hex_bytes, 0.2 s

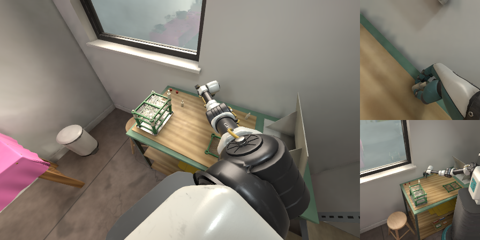R 219 664 730, 0 100 0, 23 0 97, 12, tips 16 33 124, 24 59 125, 6 60 125, -10 41 63, -21 39 57. Base. Head -40 52. Camera 705, 0 79 61, 100 0 0

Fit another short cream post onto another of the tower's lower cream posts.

7FA7F77F9800800800FFF8008008008008008008057F08058007FF7F18058077F2800800800800800
